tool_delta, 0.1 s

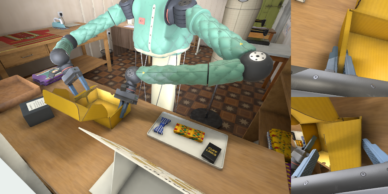R -334 441 653, 51 75 -43, -72 64 27, 99. L -124 505 546, -32 76 -56, -87 -1 49, 9. Base. Camera 1390, 0 59 81, 100 0 0

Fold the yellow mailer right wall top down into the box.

R498491506509504497497 L494500507500503500491 B500500500
